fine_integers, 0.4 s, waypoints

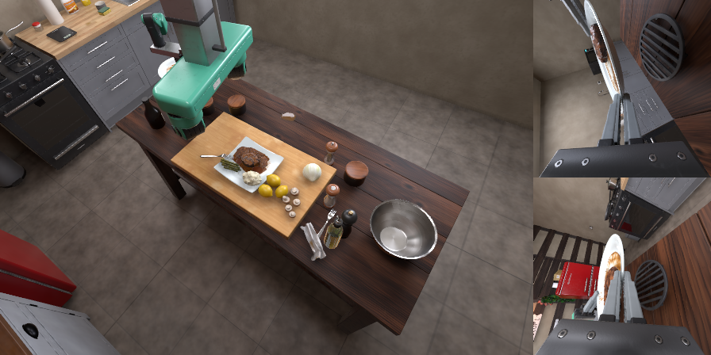R 457 -487 1070, 83 47 -29, -14 -32 -94, 5. L 511 -258 1071, 50 -81 -30, 1 35 -94, 4. Base. Camera -637 799 2119, 26 -49 -83, -92 -39 -6
45738,-48686,107012,-17801,8063,-8586,487,51083,-25814,107115,-3982,22017,-15328,433,0,0,0

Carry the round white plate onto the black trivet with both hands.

45764,-48722,99771,-17996,8022,-8692,1,51204,-25828,99870,-3817,22054,-15091,0,-9,21,-3
